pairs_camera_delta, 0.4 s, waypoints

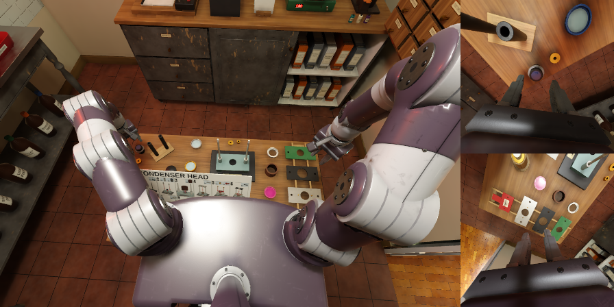R 303 11 686, 0 45 89, -56 -74 37, 29. L -460 -52 961, 1 46 89, -72 62 -31, 53. Base. Head 3 63. Camera 928, 0 -45 -89

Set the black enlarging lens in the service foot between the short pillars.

R: position x=+1 y=+0 z=+0 rotation rx=-0.1 ry=+0.0 rz=+0.0 | L: position x=+0 y=+21 z=+49 rotation rx=+0.5 ry=-0.8 rz=+0.0 | base forward=+0 left=+0 turn_left=+0.0 | head pan=-0.1 tilt=-0.1
